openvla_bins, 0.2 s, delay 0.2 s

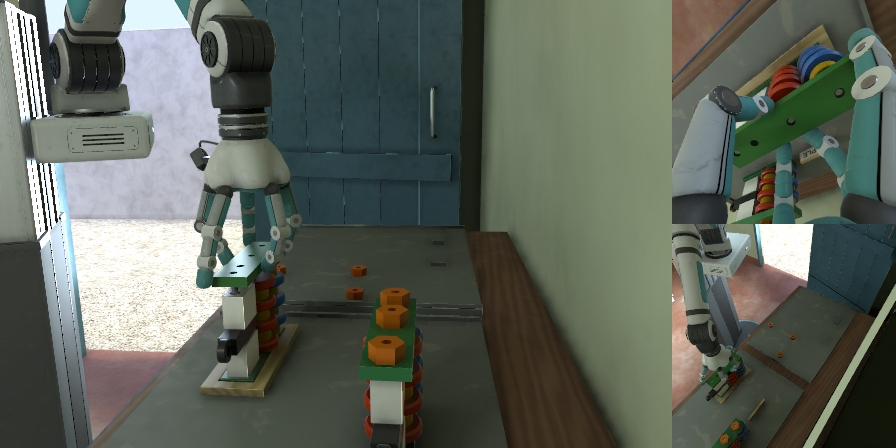R -106 41 786, 3 98 22, 99 0 -15, 42, tips 0 -30 146, 90 -30 145, 17 23 146, -17 23 146, -90 -29 145. Base. Camera 358, -3 -98 -22

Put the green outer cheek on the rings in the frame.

128 130 128 128 128 128 43 128 128 128 128 128 128 128 128 128 128 128 128 128 128 128 128 128 128
